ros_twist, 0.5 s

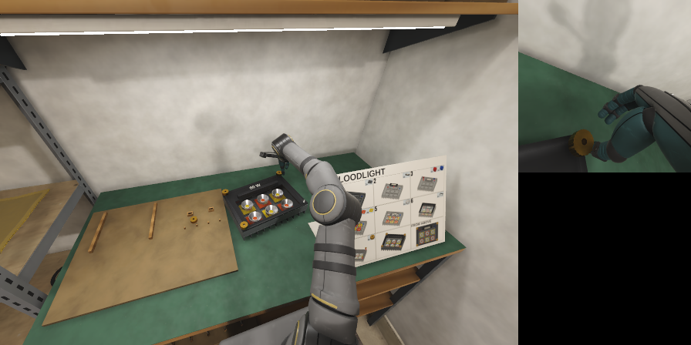R 658 -190 79, 0 0 -100, 78 -63 0, 33, tips 6 20 103, 18 65 106, 3 66 105. Base. Camera 22 131 619, 75 -24 -62, -31 -95 0

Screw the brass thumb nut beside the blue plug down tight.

twist: {linear: {x: 0.029, y: 0.027, z: -0.001}, angular: {x: 0.00, y: 0.00, z: 0.00}}
gripper: {position: 0.046}
thumb: {thumb_x: 0.013, thumb_y: -0.010, thumb_z: 0.000}
index: {index_x: 0.000, index_y: 0.000, index_z: 0.000}
middle: {middle_x: 0.000, middle_y: 0.000, middle_z: 0.000}
cmd_vel: {linear: {x: 0.000, y: 0.000}, angular: {z: 0.000}}
